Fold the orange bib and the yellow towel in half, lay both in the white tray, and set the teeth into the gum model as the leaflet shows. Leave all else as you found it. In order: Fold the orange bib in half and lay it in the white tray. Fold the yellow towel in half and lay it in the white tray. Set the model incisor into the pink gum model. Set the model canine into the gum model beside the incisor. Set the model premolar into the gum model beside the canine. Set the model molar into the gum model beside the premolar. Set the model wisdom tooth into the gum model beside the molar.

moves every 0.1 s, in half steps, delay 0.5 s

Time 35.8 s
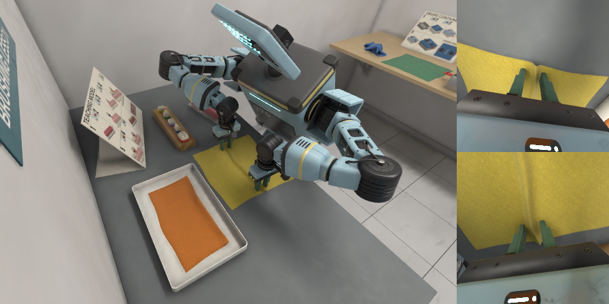C544 R503691448501600500414501448029e442616491 L538692392501600500414501448027e598620347

L503506501502498499497
R498506501500500500497
L500508500502500499497
R500506500500500500497
L502506499499500498497
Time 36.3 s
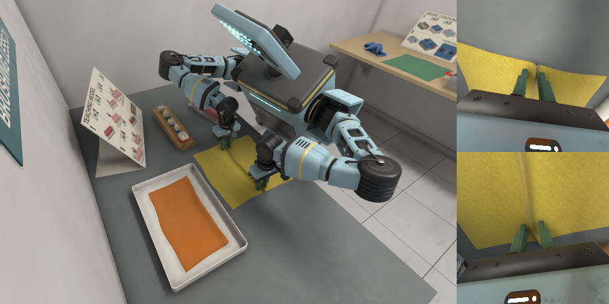C544 R503691448501600500414501448021e442616491 L538692392500600500414500448022e598620347

R498506501500500500497
L500506500502500499497
R497506499503500501497
L502508499500500500497
R500506500500500500497
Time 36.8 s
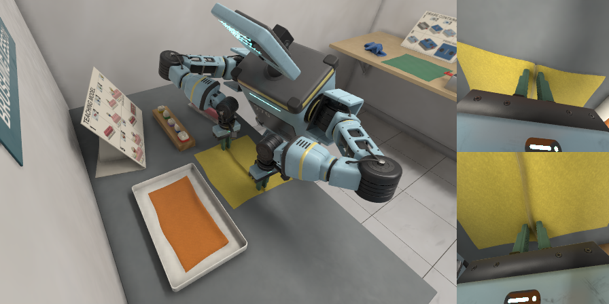C544 R503691448501600500414501448017e442616491 L538692392501600500415501448014e597620347

R500506500 L503506501502500499497
R500506500500500500497
hold
L503508501
L503508501499500498497
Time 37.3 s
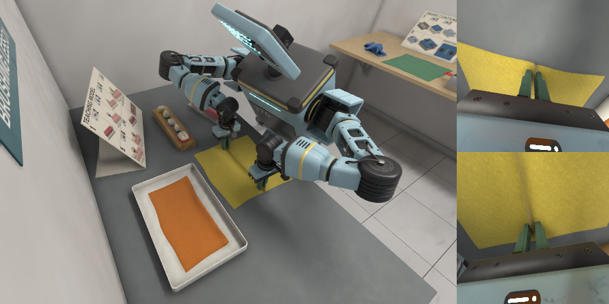C544 R503691448500600501414501448008e442616491 L538692392501600500415501448008e598620347

hold
hold
R500484500 L503486501502500499507
R501462502 L503464501
R501438502 L500438500
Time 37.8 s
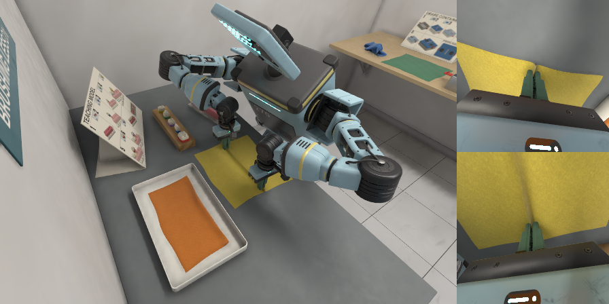C544 R503691448500600501414501448003e442616491 L538692392501600500415501448002e597620347

R501426502 L500424500
R500420500498500501500e507452521 L497418497e510456509
R497420497e508450523 L494420496501500502500
R490420495499500503497 L489420493499500503500
R487422492499500503500 L484422491497500503500
